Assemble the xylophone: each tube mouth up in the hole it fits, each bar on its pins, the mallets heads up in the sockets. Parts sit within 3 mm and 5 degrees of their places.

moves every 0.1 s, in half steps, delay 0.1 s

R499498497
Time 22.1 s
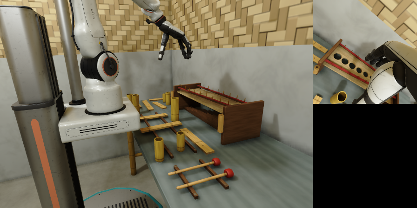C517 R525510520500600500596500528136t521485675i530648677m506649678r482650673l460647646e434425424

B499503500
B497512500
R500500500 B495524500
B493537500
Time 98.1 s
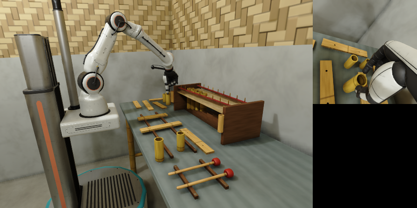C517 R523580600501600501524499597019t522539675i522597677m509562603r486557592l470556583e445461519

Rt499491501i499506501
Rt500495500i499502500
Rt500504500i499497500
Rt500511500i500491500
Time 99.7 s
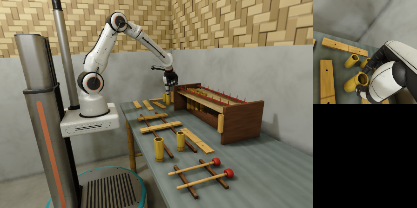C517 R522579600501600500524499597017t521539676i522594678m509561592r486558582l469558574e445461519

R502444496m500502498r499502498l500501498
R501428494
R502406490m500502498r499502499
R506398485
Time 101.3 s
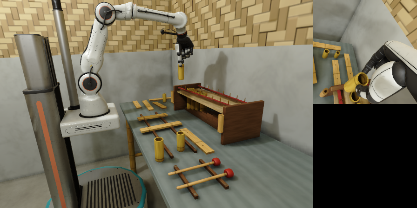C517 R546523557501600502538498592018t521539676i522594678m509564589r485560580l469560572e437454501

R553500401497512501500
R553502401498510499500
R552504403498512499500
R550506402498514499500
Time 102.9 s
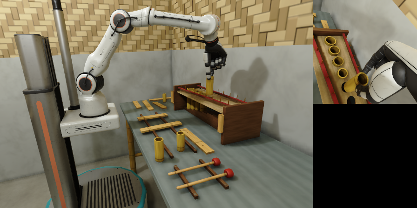C517 R574538503501600500556499583018t521539676i522594678m509564589r485560580l469560572e458465487

hold
hold
R497496501
R497496503
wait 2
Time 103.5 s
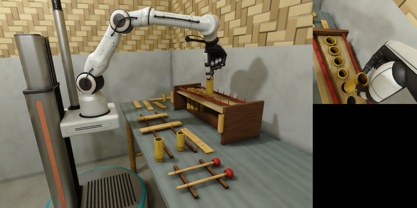C517 R574538503501600500556499583018t521539676i522594678m509564589r485560580l469560572e458465488

hold
R500512500
R501524503502500501500
R499528502
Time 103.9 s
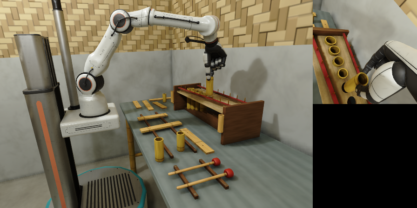C517 R575541504500600501556499583018t521539676i522594678m509564589r485560580l469560572e459466487

R497522501
R496520498
R498524499
R498542499
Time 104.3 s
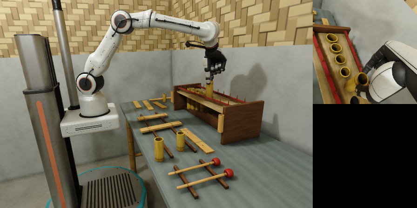C517 R575546504500600501556499583018t521539676i522594678m509564589r485560580l469560572e459466487

R497558501
R497568501
R497568501
R498556499
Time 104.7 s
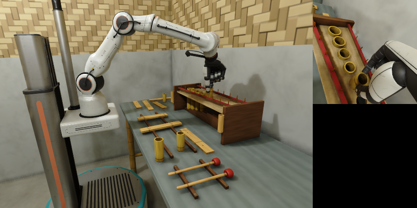C517 R575561504500600501556499583018t521539676i522594678m509564589r485560580l469560572e462468487

R498536499
R498514499
hold
hold
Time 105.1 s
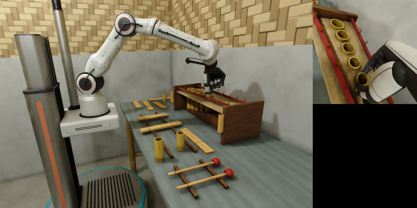C517 R575566504500600501556499583018t521539676i522594678m509564589r485560580l469560572e463469487

hold
Rt501512497i501489497
Rt500499500i500499500
Ri500501500
Rt500499500i500501500
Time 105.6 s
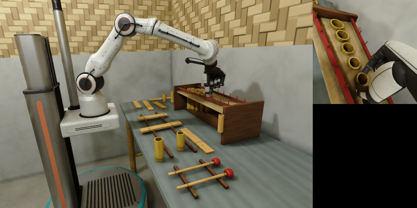C517 R575566504500600501556499583021t521537676i522595678m509564589r485560580l469560572e463469487

Rt500499500i500502500
Rt500498500i500502500
Rt500497500i500503500
Rt500497500i500502500m500499503r500499502l500499502
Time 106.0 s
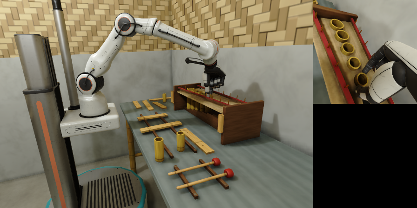C517 R575566504500600501556499583024t521535676i522598678m509564589r485560580l469560572e463469487

Rt500497500m500498509r500499505l501497504
Ri500501500m500497511r500499505l501497508
Rm500499510r500498509l501499505
Rm500500507l501500503
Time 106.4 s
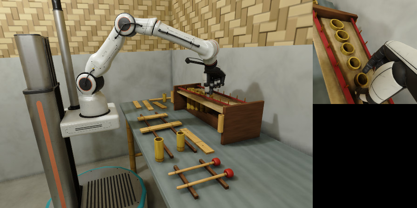C517 R575566504500600501556499583026t521533676i522600678m509561600r486558587l469556579e463469487

Rm500500503r500499507l501500502
Rm500501503r500500503l500500502
Rr500500502l500500502
R498490499r500500501l500500502
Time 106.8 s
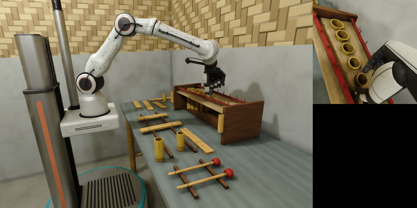C517 R575566504500600501556499583027t521533676i522600678m509562605r486557593l469556582e463469487

R498476499l501500502
R497458501
R497444501l501499501
R495436496
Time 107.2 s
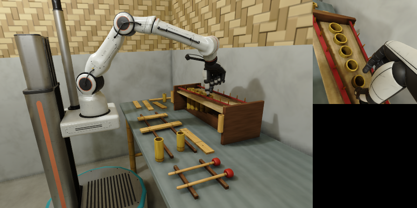C517 R575558504500600501556499583027t521533676i522600678m509562605r486557594l470556584e461468487

R490438489
R474450471t500496500i499503500l500500501
R456462450
R441478430
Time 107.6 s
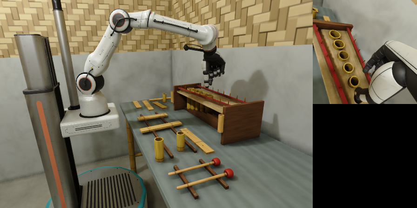C517 R569547498501600501556499583031t521530676i521603678m509562605r486557594l469556585e455463486

R433492420i500501500
R430504416499504502500
R428510416499508502500
R428514416499508502500
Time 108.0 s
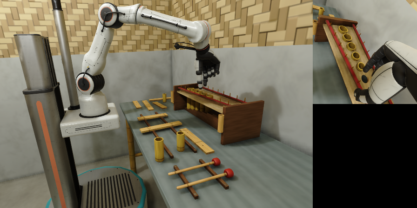C517 R555547480502600501558498581033t521529676i521604678m509562605r486557594l469556585e444458482

R427518417498506504500
R426522415498504504500
R428522416498504504500
R428524416498504504500
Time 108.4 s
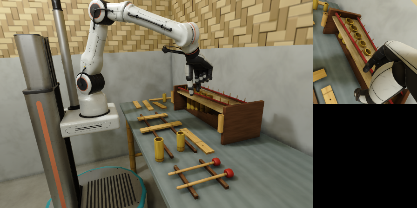C517 R540551462502600501562498579033t521529676i521604678m509562605r486557594l469556585e436455479

R429524418498504504500
R429528418499504502500
R431528419499504502500
R429528418498506504500
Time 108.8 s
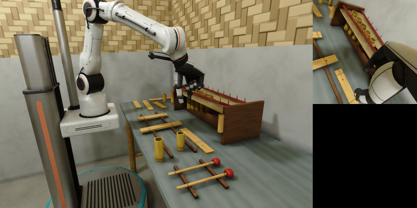C517 R525556445502600502564497577033t521529676i521604678m509562605r486557594l469556585e431454475

R430530416498506504500
R433530420498506504500
R429534418497508503500
R432536422
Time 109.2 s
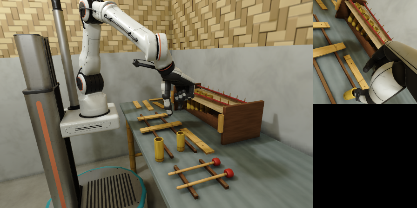C517 R510563428502600501568498573033t521529676i521604678m509562605r486557594l469556585e429455469

R434538423499502502500
R441540430
R449542442
R463538460
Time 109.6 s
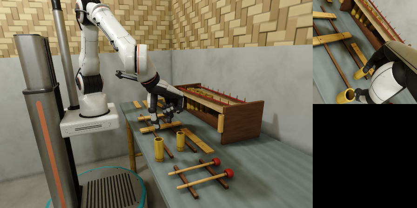C517 R497571413502600502569498572033t521529676i521604678m509562605r486557594l469556585e429458461

R479532478
R491522491
R496508498
hold
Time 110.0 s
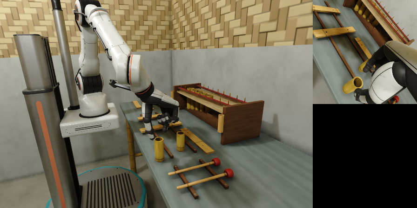C517 R494576409501600501569498573033t521529676i521604678m509562605r486557594l469556585e429460457

hold
hold
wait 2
R501500503
hold
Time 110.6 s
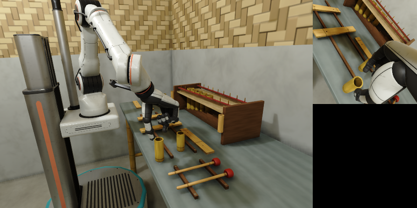C517 R494576409501600501569499573033t521529676i521604678m509562605r486557594l469556585e429460457

hold
hold
R499508502
R499518502t501507499i501494499m500500499r500500499l501500499
R499524502498500499500t501502500i500498500m499500500r501500500l501500500
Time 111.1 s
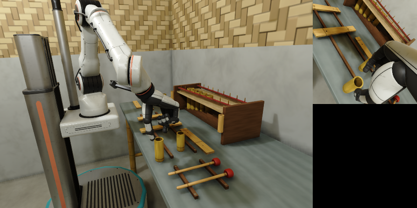C517 R494579409501600501569499573031t521530676i522602678m509562605r486557594l470556585e430460457

R499522502t501504500i500496500r500500499l501500500
R499520502t501512498i501488498m500500497r500501497l500500497
R499518502t500501500i500498500m500500501r499500500l500499500
Rt499496501i499503501l500500501
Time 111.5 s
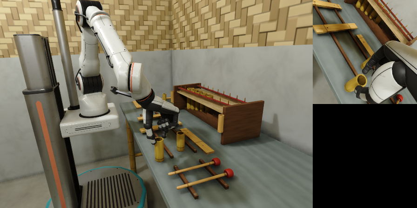C517 R494583409501600500569499572019t522538675i523595677m509562603r486557592l470555583e431462455

Rt499493502i498507501r500500502
Rt500497501i499503500
Rt500505500i500494500
Rt500507500i500488500
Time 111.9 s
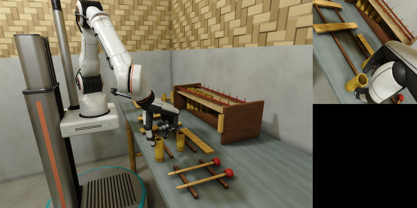C517 R494584409501600500569499573026t521533677i521600678m509562606r486557594l470556585e431462455

Rt500506500
Rt500505500
Rt501506498i501495498m500500499
Rt501515496i502486496m500500496r500500496l501501497
Rt502523493i504478492m500499495l501501496
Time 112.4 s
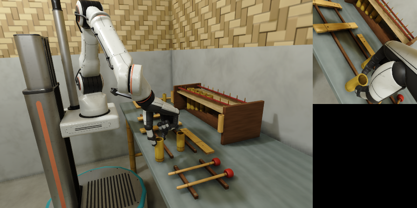C517 R494583409501600500569499573018t521538677i522592678m509562605r486557594l470556585e431462455

Rt502525493i503476492m500500495r500500496
Ri503476492m500500495r500500496l501501496
Rm500500496r500500496
Rt502525493m500500496r500501496l500501497
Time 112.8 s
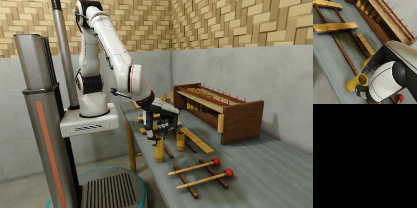C517 R494584409501600500569499573016t521539676i521591678m509562598r486557588l470557579e431462455

Rm500500496r500501496l500501497
Rm500500496r500501496l500501497
R500492500m500500496r499501496l500501497
R500478500m500501496r499501497l500501497
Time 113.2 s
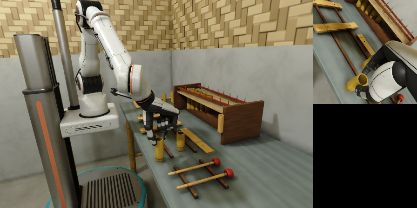C517 R494583409501600500569499573016t521539676i521591678m509562593r486558583l470558575e431461455

R501456503
R505438509m500502498r500502498
R518424519
R531416533
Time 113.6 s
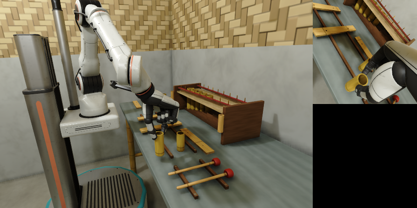C517 R495573410501600500569499572017t521539676i521591678m509564589r486560580l469559573e428458461

R545418546
R555424555
R560434562
R563440565
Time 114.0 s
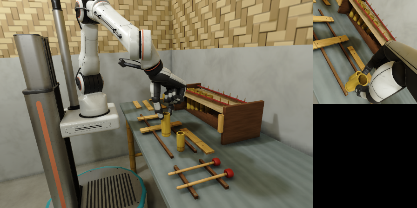C517 R506556420501600499569500573017t521539676i521591678m509564589r486560580l469559572e427455470

R566444569
R567448567
R567454567
R570456570
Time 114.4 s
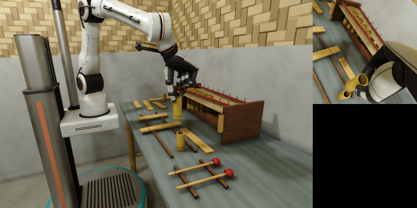C517 R520545434500600499569500573017t521539676i521591678m509564589r486560580l469559572e428453475

R570458570
R570458570
R570460570
R571462571
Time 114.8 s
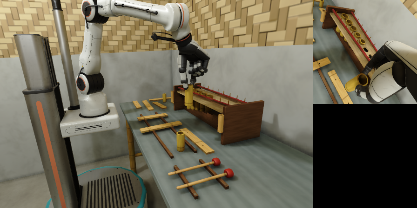C517 R536536449500600499569501573017t521539676i521591678m509564589r486560580l469559572e432454478

R572466574
R571468571
R572472574
R573476572
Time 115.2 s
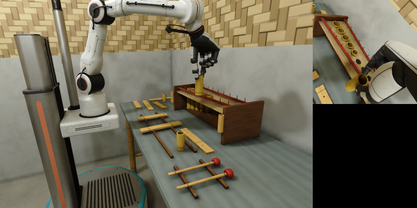C517 R552528465500600499569501573017t521539676i521591678m509564589r486560580l469559572e440456480

R576484575
R576494575
R571510571
R564528563
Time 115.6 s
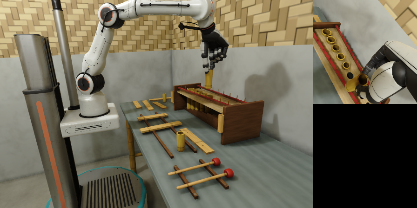C517 R568526481500600499569501573017t521539676i521591678m509564589r486560580l469559572e452462483

R551546549
R533558530
R518556514
R507544505
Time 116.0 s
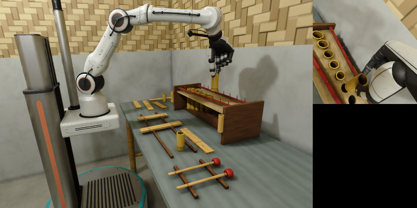C517 R578536491500600499569501573017t521539676i521591678m509564589r486560580l469559572e458466484

R500528500
hold
hold
hold
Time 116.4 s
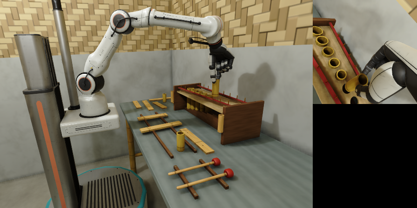C517 R579541491501600500569499573017t521539676i521591678m509564589r486560580l469559572e459466484

hold
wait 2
R496498498
hold
hold
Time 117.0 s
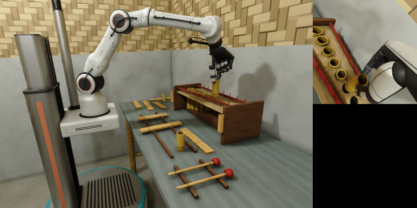C517 R579541491501600500569499572017t521539676i521591678m509564589r486560580l469559572e458466484

hold
R497510501
R497522501
R497526501
R498522499
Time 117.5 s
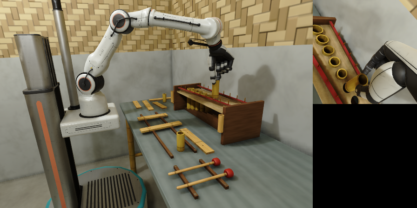C517 R579544491501600500569499572017t521539676i521591678m509564589r486560580l469559572e459466484

R498518499
R498520499
R497534501
R497548501
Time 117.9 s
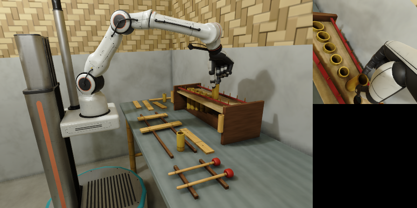C517 R579549491501600500569499573017t521539676i521591678m509564589r486560580l469559572e460467484

R498560499
R498562499
R498550499
R497532501
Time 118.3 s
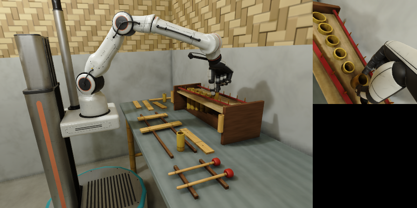C517 R579562491501600500569500573017t521539676i521591678m509564589r486560580l469559572e463469483

R497514501
hold
hold
Rt501519495i503483495
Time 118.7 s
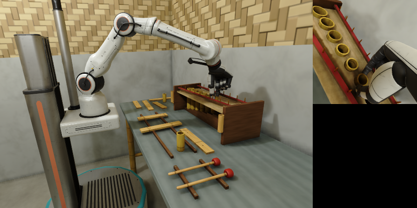C517 R579566491501600500569499573017t521539676i521591678m509564589r486560580l469559572e463470483

Rt500507499i501494499
Rt500499500i500501500
Rt500499500i500501500
Rt500498500i500501500
Rt500498500i500501500
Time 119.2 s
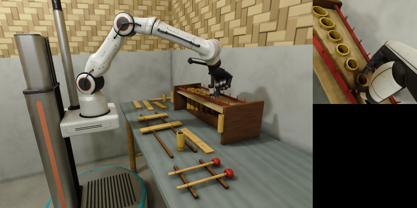C517 R579566491501600500569499572021t521537677i522593678m509564589r486560580l469559572e463469483

Rt501496500i500505500m500499502r500499502l500499502
Rt501496500i500505500m500501505r500496504l500500504
Rt500498500i500504500m500498509r500498508l500499505
Rm500500508r500499506l501497507
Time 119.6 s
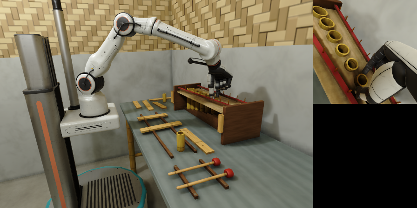C517 R579566491501600500569499572027t522533677i522598678m509564593r486558583l469559575e463469483

Rt500501500i500501500m500496507r500500504l501497506
Rm500498506r500500503l501498504
Rm500499505r500500503l501500503
Rr500500503
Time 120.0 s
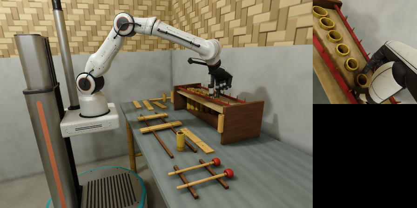C517 R579566491501600500569499572025t521533677i522600678m509560603r486557589l469556582e463470483

Rm499501502r500500503l500500502
R498496499r500500503
R498482499m500501501
R498466499
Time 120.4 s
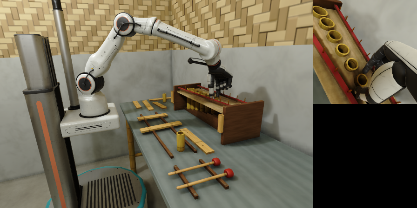C517 R579565491501600500569499573026t521534677i522600678m509561605r486557593l469556585e462469483

R497448501l501500500
R496438498
R492432494
R483438484t500497500i500502500
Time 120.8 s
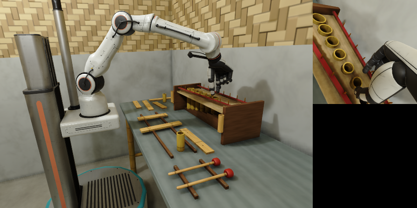C517 R579554490502600500569499572026t521534677i522600678m509562605r486557594l470556585e459467484

R467454466i500503500
R453468448500502500500
R448486444499508502500
R451498448499516502500
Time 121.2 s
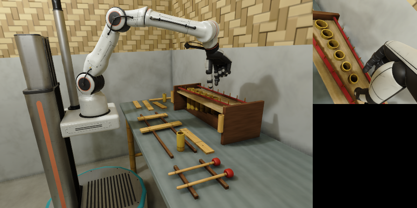C517 R571545482502600500570499571030t521531677i522603678m509562605r486557594l470556585e451462482

R445508441499528502500
R434514431499538502500
R427518424499538502500
R424522420500536500500
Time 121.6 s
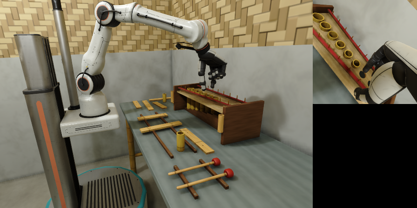C517 R558547469501600500584499554030t521531677i522603678m509562605r486557594l470556585e438455482

R427526422500532500500
R427530422499528502500
R426534419498530504500
R427534422497536503500
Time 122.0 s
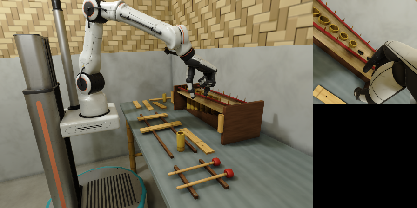C517 R543554452502600501595498532030t521531677i522603678m509562605r486557594l470556585e427452483

R432538426497540501500
R433544429497542501500
R437550430498528504500
R442556437
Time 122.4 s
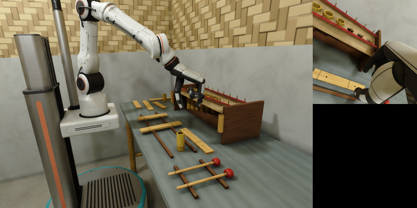C517 R528562436502600500600498504031t521531677i522603678m509562605r486557594l470556585e421451483

R453562448
R466562463
R480548480
R491534491
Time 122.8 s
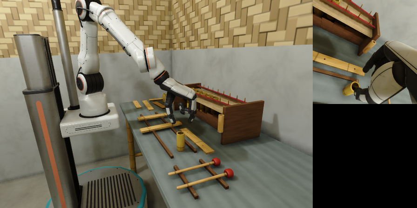C517 R519575426501600500600499502031t521531677i522603678m509562605r486557594l470556585e425452477

R498516499
R499504502498500499500
R499498502
hold
